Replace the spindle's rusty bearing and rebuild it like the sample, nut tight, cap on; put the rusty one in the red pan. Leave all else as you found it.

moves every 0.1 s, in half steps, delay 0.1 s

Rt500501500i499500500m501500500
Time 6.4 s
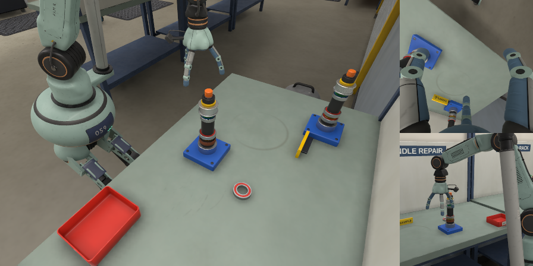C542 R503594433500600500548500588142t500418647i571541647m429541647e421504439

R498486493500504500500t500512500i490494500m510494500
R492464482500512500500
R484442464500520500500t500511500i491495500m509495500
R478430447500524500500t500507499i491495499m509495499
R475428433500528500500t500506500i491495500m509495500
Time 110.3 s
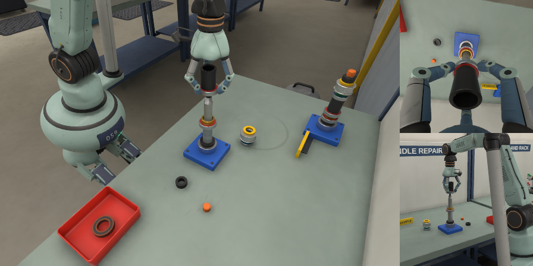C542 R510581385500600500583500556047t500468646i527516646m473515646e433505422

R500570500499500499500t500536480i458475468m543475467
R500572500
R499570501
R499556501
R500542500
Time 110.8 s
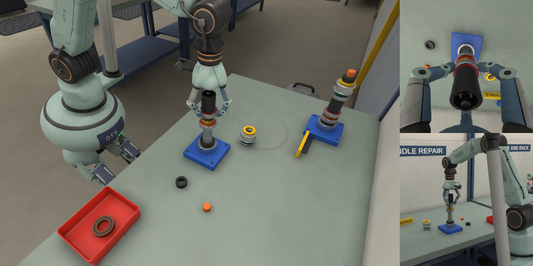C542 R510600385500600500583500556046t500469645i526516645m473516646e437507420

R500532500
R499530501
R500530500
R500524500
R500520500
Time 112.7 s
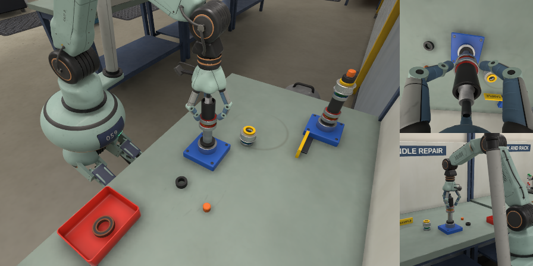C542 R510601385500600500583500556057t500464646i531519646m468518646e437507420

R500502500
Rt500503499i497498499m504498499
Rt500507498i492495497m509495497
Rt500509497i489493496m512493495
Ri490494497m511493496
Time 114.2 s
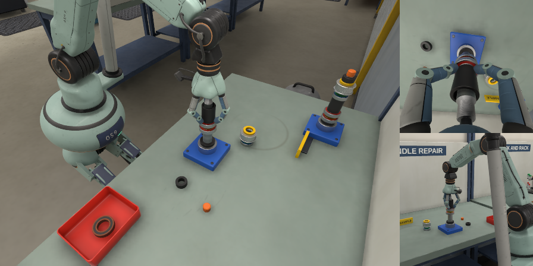C542 R510606385501600499583499556035t500474645i520513643m476513645e438508420

hold
hold
R500522500t500504499i496497500m506497499
R500504500503500503500t500499500i499500500m501500500
R500498500i501500500m499501500
R500496500
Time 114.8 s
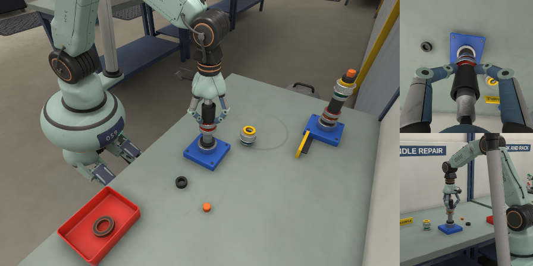C542 R510605385500600500583500556037t500473645i521513644m475513645e438508420

R500488500
R500478500
R500462500m501500500
R501448499i498499499
R501444499
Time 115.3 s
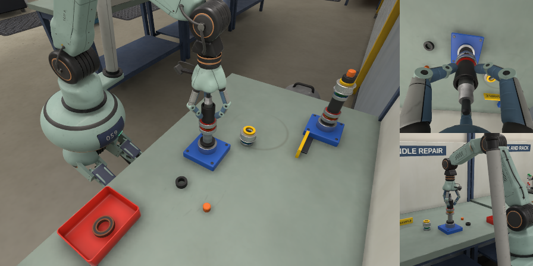C542 R510599385500600500583500556038t500473645i522514643m475514645e437507420

R500450500
R500470500
Rt500499500i502501501m499500500
Rt500497501i504502503m498501501
Rt500496501i506502503
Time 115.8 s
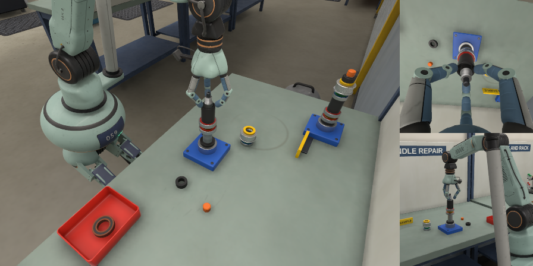C542 R510590385500600500583500556038t500473645i521513643m475514645e435506421

Rt500502502i501499503m503499502
Rt500500501i502500501m500501500
Rt500503499i496497499m505498498
Rt500505500i496498500m505497500
Rt500504501i497498501m503498501
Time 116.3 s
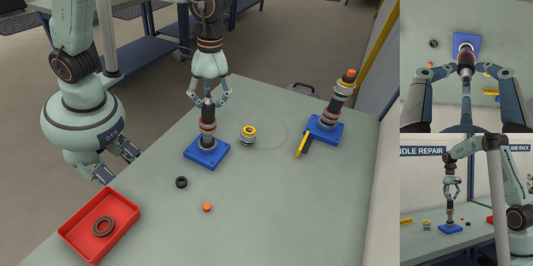C542 R510591385500600500583500556038t500472646i523513646m477514645e435506421

Rt500503501i498499501m502499501
Rt500505500i497498500m504498500
Rt500502499i498499499m503499499
Rt500506498i494497498m507496498
Rt500501500i499499500m501499500
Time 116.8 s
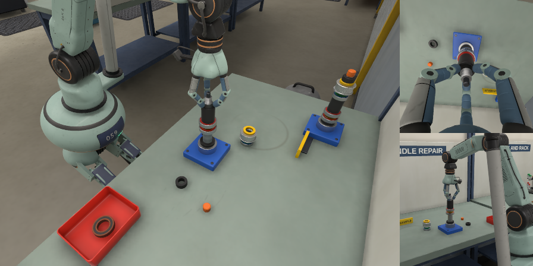C542 R510591385500600500583500556027t500479646i519511646m481511646e435506421

Rt500504499i495497498m504497498
Rt500506498i493496497m507496497
Rt500503498i496498498m504498498
Rt500503499i498499499m503498499
Rt500503499i497498499m504498499
Rt500504499i496498499m505497498
Ri495497498
Rt500505498m506496497
Ri495497498
hold
R500502500i494497498
R500510500
R500522500t500505498i494497497
R500536500t500506498i493496497m507495497
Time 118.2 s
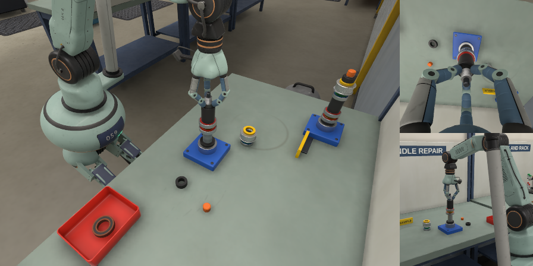C542 R510591385500600500583500556020t500482645i515509645m484509645e435506421

R500550500i492496496m509495496
R501568501t500506498
R503582500m508494497
R504590501
R504592501
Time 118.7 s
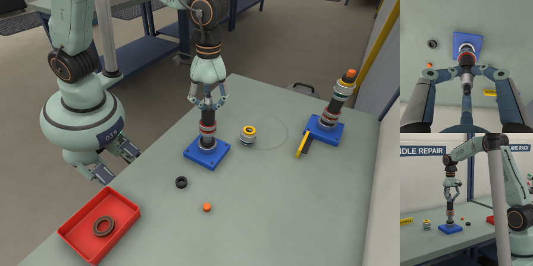C542 R510595384501600499583500555019t500484643i515510643m484510644e436506421

R501586501
R501578501
R501566501
hold
hold
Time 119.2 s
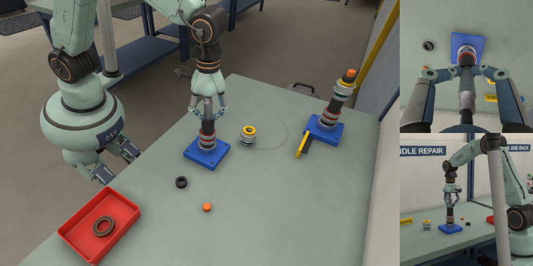C542 R510604384501600499583500555019t500484643i515509643m484510644e438508420

R504552501
R504554501
R503554500
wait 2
R503528503t500502500i496498499m504497499
R503506503t500499500i499500500m501500500
R501500501t500498500i502501500m499501500
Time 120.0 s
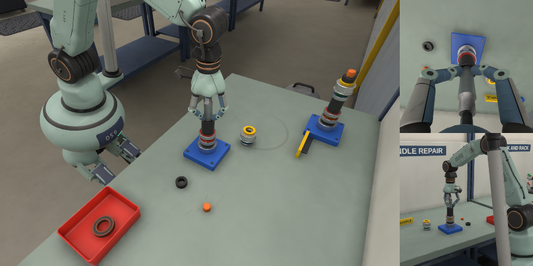C542 R510604385500600499583500555019t500484643i515509643m484510644e438508420

R500496500t500497499i503503500m497503500
R500488500t500489501i510507501m490507501
R500480500t500476502i518511502m480511501
R500464500t500480503i517509503m483509502
R500444500
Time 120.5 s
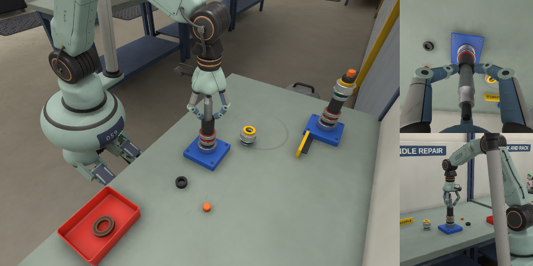C542 R510601385500600500583500556042t500471644i524515644m475516645e437507420

R500422500t500496501i506503501m495502501
R501408501
R504408501
R511422502
R526454508
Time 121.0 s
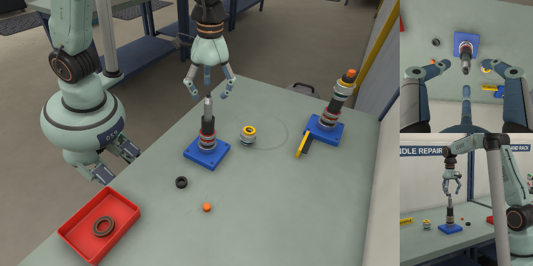C542 R510580385500600500583500555068t500458646i536521646m464521646e433505422

R542486514
R560520520
R575542526
R580560528
R576568527
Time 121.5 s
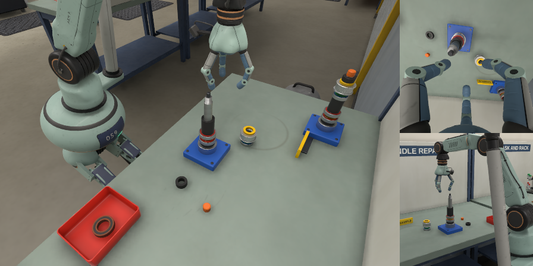C542 R523578389500600500583500555068t500458646i536521646m464521646e443510421

R569576523
R562584519
R552592518
R542596514
R529600510
